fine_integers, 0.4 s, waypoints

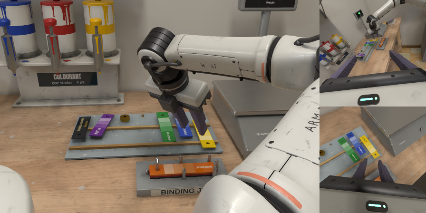R 525 -465 98, 31 -44 -84, -82 -57 0, 42. L 362 15 279, 39 -84 -38, -91 -29 -30, 128. Camera -45 -192 458, 85 -28 -44, -31 -95 1
52467,-46535,9818,24689,-12903,7232,4178,36172,1484,27921,17103,-15357,14134,12800

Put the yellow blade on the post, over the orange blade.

55838,-50607,9541,27936,-7234,8228,4178,36167,1481,27912,17109,-15359,14134,12800
